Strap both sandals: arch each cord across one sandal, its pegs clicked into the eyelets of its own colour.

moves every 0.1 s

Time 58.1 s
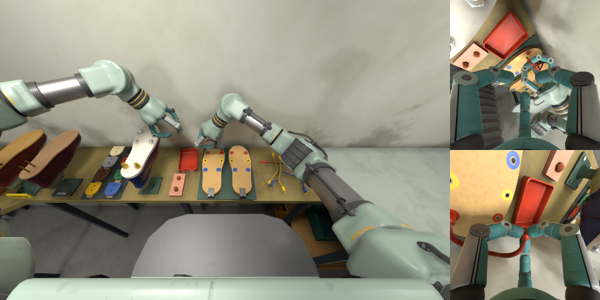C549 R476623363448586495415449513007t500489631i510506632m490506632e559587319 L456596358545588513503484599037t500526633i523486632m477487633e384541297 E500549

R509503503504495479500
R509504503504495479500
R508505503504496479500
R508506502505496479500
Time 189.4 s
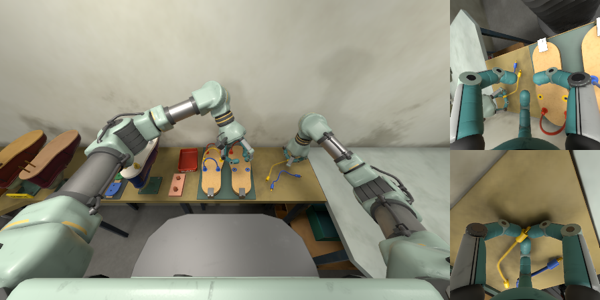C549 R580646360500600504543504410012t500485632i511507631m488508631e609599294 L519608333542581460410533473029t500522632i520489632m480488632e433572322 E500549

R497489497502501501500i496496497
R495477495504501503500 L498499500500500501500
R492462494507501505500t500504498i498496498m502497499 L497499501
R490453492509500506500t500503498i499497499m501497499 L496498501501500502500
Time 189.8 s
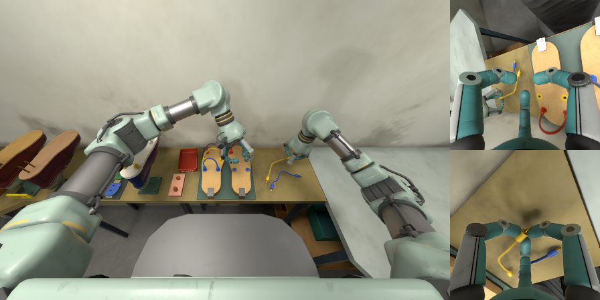C549 R578637358496599510541511410013t500485632i511507631m488508631e612596292 L519608333541582460409533473029t500522632i520489632m480488632e433571322 E500549

R486447491511499507500 L496499501501500503500
R482445491511497508500t500504498 L495499502501500504500
R476448492511494508500e508488500 L495499503501500505500
R470451492512492507500i498496498m502497498e501491505 L494499504502500506500
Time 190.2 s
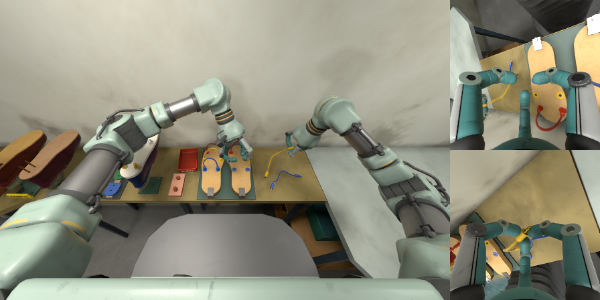C549 R571618356486596524544528414013t500484632i511507631m487508631e619590291 L517608334537584461408528473029t500522632i520489632m480488632e434569323 E500549

R463456493512489504500i499497499m501497499e495493510 L493499505502500508500
R459459494511488502500e490491516 L493500505503500509500
R457462495510488499500e485489522 L493499505503500509500
R458465496510490498500 L492500505503499509500
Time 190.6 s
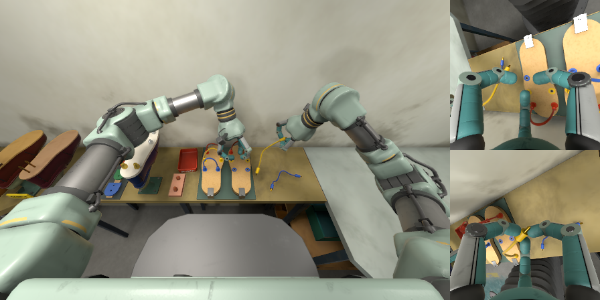C549 R557604355480592535555540426013t500484632i511507631m487508631e616586295 L514609337527589464405518474029t500522632i520489632m480488632e436564324 E500549

R464470496508493497500 L493499505502500507500
R472475496505495498500 L494499503501500505500
R483484497503497499500 L497499501501500503500
hold
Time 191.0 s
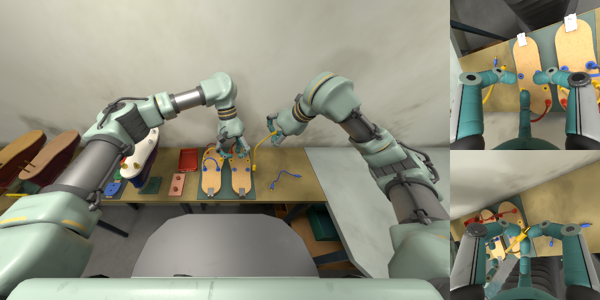C549 R548596354480590540560543433013t500484632i511507631m487508632e612580302 L513609338522591465404513474029t500522632i520489632m480488632e438561324 E500549

hold
hold
hold
hold
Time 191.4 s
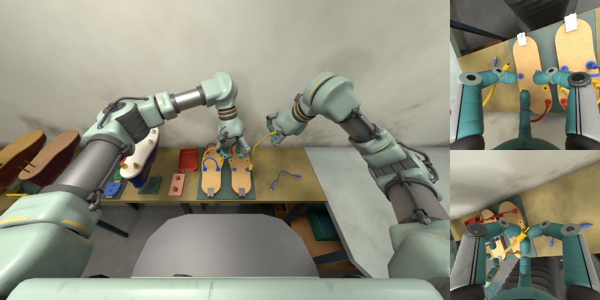C549 R548596354480590540560543433013t500484632i511507631m487508632e612580302 L513609338521591465404513474029t500522632i520489632m480488632e438561325 E500549

hold
hold
Rt500505497i500496499
hold
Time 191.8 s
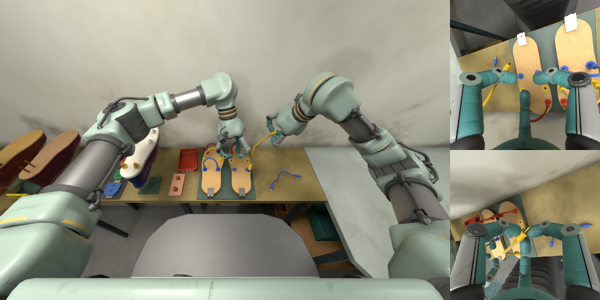C549 R548596354480590540560543433013t500484632i511506632m487508631e612580302 L513609338521591465404513474029t500522632i520489632m480488632e438561325 E500549

hold
hold
L509507492498498498500
L519515486496496496500
L527520485496496495500
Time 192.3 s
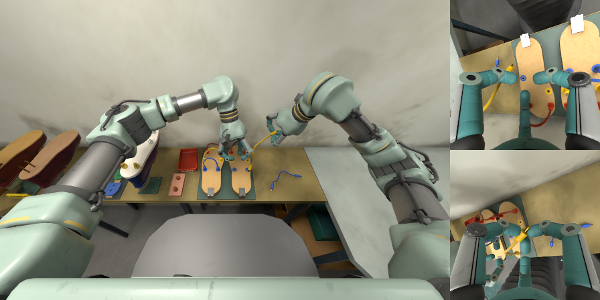C549 R548596354480590540560543433013t500484632i511506632m487508631e612580302 L516611336524590464405514472029t500522632i520489632m480488632e440564324 E500549

L529517489497496495500
L528513494498498496500
L524509497
L514504499499499499500
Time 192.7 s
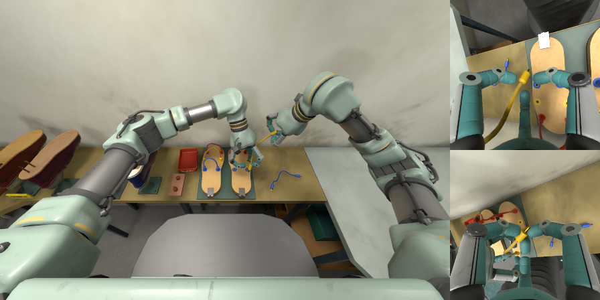C549 R548596354480590540560543433013t500484632i511506632m487508631e612580302 L527617334529588462407517468029t500522632i520489632m480488632e447570324 E500549

hold
hold
L499499498
hold
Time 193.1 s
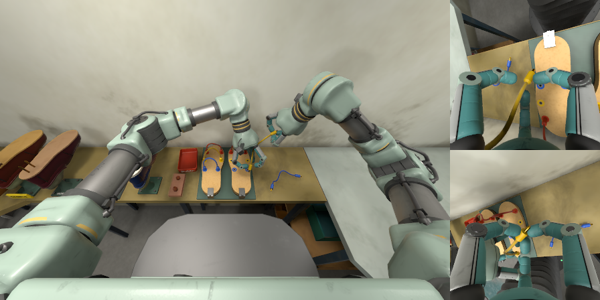C549 R548596354480590540560543433013t500484632i511506632m487508631e611580302 L528618334530587461407517467029t500522632i520489632m480488632e448570324 E500549

L499499498501500500500t500495500i496502500m503502500
L497502496502500499500m504503500
L495504493503500499500t500495500i496502500
L496504493501503504500t500496500i496502500m504502500
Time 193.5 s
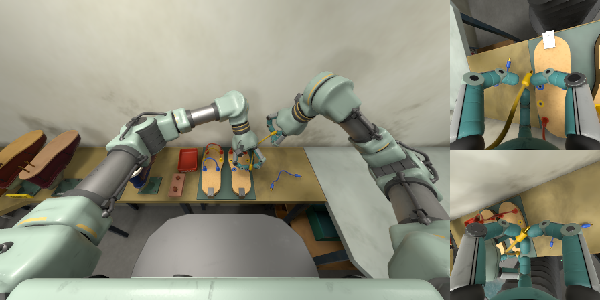C549 R547596354480590540560543433013t500484632i511506632m487508631e611580302 L528619333531588463407519467021t500518632i516491632m483491633e446571323 E500549

L498501496498506509500i496502500m504502500
L500499498497505509500t500497500i496502500m504502500
Lt500496500i496502500m504502500
L499498499500501502500i496502500m504502500
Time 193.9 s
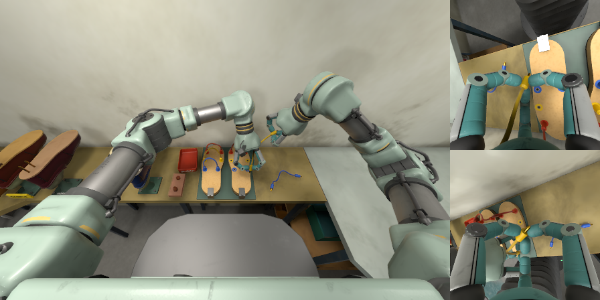C549 R548596354480590540560543433013t500484632i511506632m487508631e611580302 L527620332520589459404509472013t500514632i512493633m487493633e452568324 E500549

L498498499t500496500i499500500m501500500
Lt500496496i492505494m508505494
Lt500490491i484509486m516509486
Lt500486487i479513479m521513479
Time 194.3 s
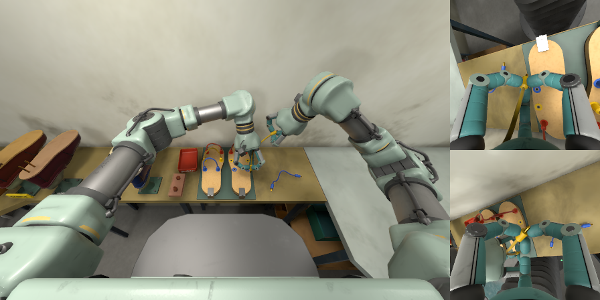C549 R547596354480590540560543433013t500484632i511506632m487508632e612580302 L527619332520589460404509473008t500512632i511494632m489494632e452568324 E500549

Lt500486489i480511482m520511482
hold
hold
Lm520510483
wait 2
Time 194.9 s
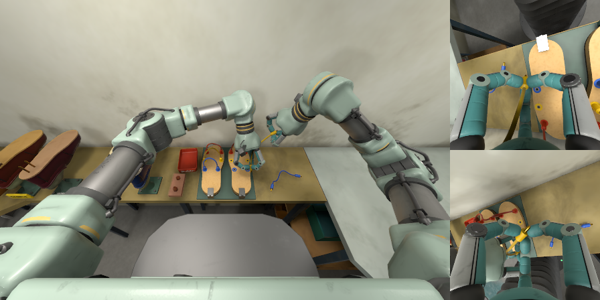C549 R548596354480590540560543433013t500484632i511506632m487508632e611580302 L527619332520589460404509473008t500511631i511494631m489494631e452568324 E500549

hold
hold
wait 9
R496501499499503502500 L495497505504506499500
R494503499498506505500 L491494510509513497500
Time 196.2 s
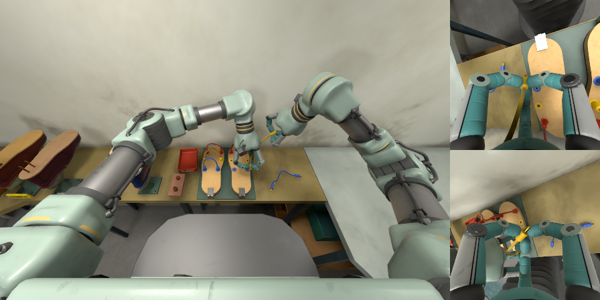C549 R547596354479589540558544431013t500484632i511506632m487508631e611580302 L526619333519590461403510477008t500511631i511494631m489494631e452568324 E500549

R492505499497509508500 L488492515512518497500
R491505498497510509500 L487491515512519497500
R491506498497511510500 L487492516511519498500
R491506498496512511500 L487492516511519498500m520509484
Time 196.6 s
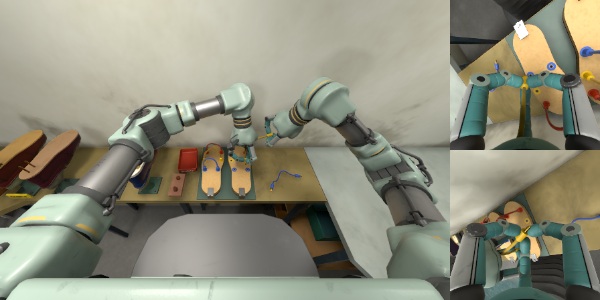C549 R544599354474588539543547423013t500484632i512506632m487508631e611583302 L522617339514595471401515502008t500511631i511494631m489495631e451566324 E500549

R491506499496512511500 L488494515511519498500
R491507499496513512500e494518495 L488495514511519499500
R490508499496513512500 L489498514510519499500
R490510498496513512500 L490500514510519499500
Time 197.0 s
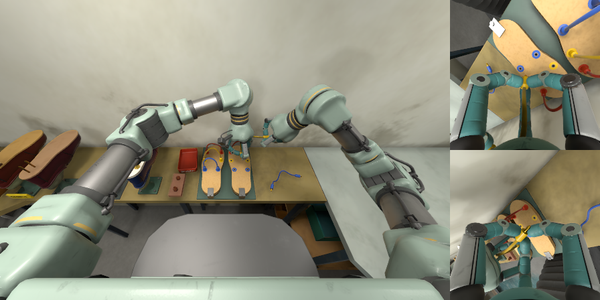C549 R541602354467586539523547415013t500484632i512506632m487508631e610589300 L518616345510598481405515528008t500511631i511494631m490494631e450565325 E500549

R490511498496514512500 L491504514511519500500
R491514499496515513500 L491508514511518500500
R491519499496515514500 L490515514511515500500
R492524498496515514500 L488522513510510499500
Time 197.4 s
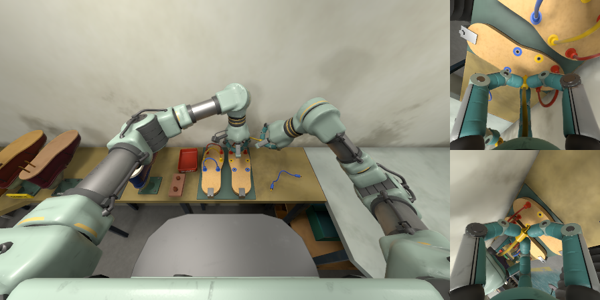C549 R538609354460582541498544410013t500484632i512506632m487508631e608596296 L514620352507600493414509550008t500511631i511494631m490494631e449569324 E500549

R493529498496513512500e490535479 L484527510507500497500
R496530498497510509500e490533479 L481527506504491496500
R497521499498506505500 L485519503502490496500
R498509499
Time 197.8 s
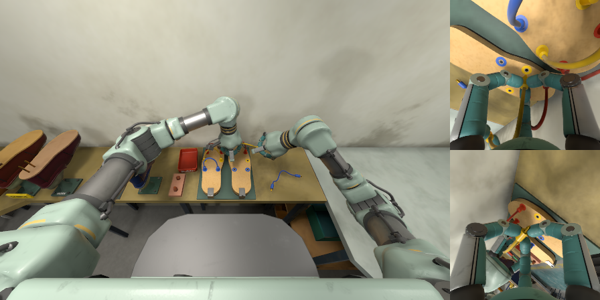C549 R536618354457579542484539410013t500484632i512506632m487508631e606607288 L509629354511599498411511544008t500511631i511494631m490494631e442578321 E500549

hold
hold
hold
hold
hold
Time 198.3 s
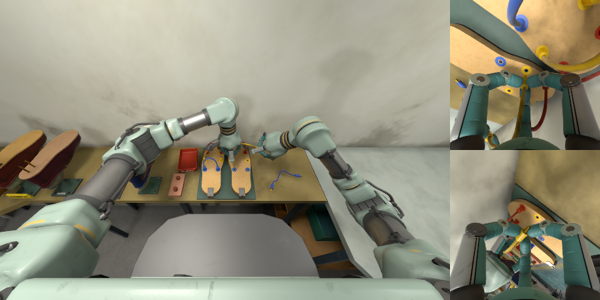C549 R536618354457579543483539410013t500484632i512506632m487508631e606608288 L509629354511599498411511543008t500511631i511494631m490494631e441578321 E500549

hold
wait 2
L499500498497500497500
L499501498494500494500
L499503499492500491500
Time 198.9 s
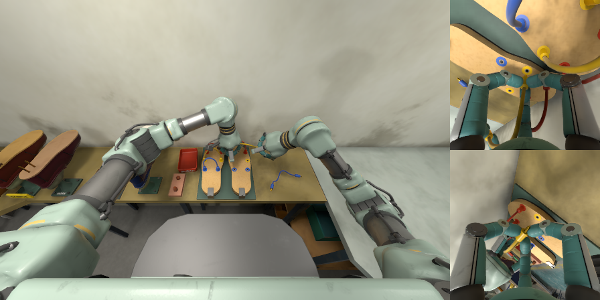C549 R536618354457579543483539410013t500484632i512506632m487508631e606608288 L509630354514599495411515543008t500511631i511494631m490494631e441579321 E500549

R499499499 L499503499492500491500
L499504498494500494500
L499503498
L499505498
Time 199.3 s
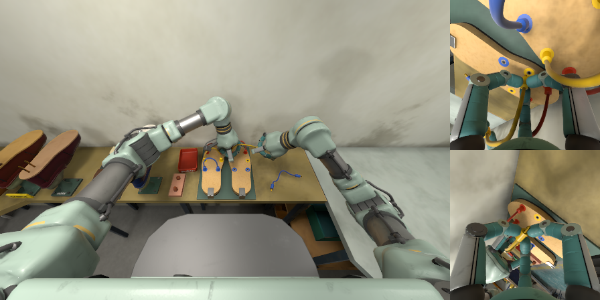C549 R537618354457579543483539410013t500484632i512506632m487508632e606608288 L510631354522597487413526541008t500511631i511494631m490494631e440582320 E500549

L499507499
L499508499
L499507499
hold
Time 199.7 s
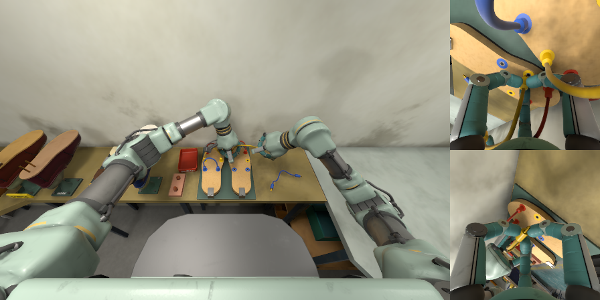C549 R537618354457579543483540410013t500484632i511506632m487508632e606608288 L510633354523597488413526541008t500511631i511494631m490494631e440583320 E500549

hold
hold
L498500499e503504499
L498494499
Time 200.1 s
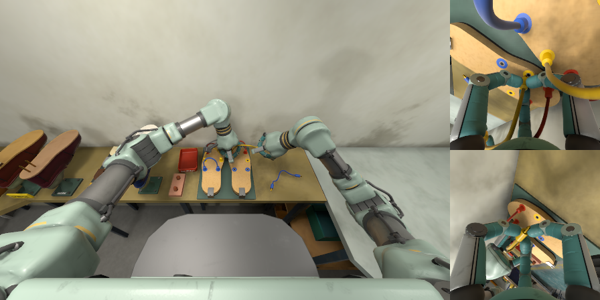C549 R536618354457579543483539410013t500484632i511506632m487508632e606608289 L510633355523597488413526541008t500511630i511494631m490493631e440584320 E500549

L499489498
L500485498
L499488498
L499493498
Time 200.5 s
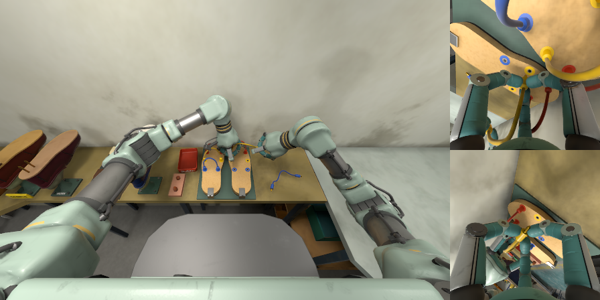C549 R536618354457579543483539410013t500484632i511506632m487508632e606608288 L510629354522597488413525541008t500511631i511494632m490494631e440582320 E500549

hold
hold
hold
hold
